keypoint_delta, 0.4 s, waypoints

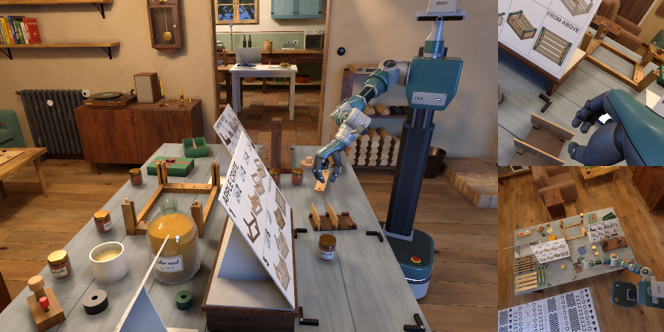R 264 503 1036, 1 97 -26, -100 0 -4, 20, tips 15 30 124, 24 64 126, 6 64 125, -10 40 66, -21 39 60. Base. Camera 656, -1 40 92, 100 1 0

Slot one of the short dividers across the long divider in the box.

R516574483496500500505500500t500501500m500500500r500500500l499500499
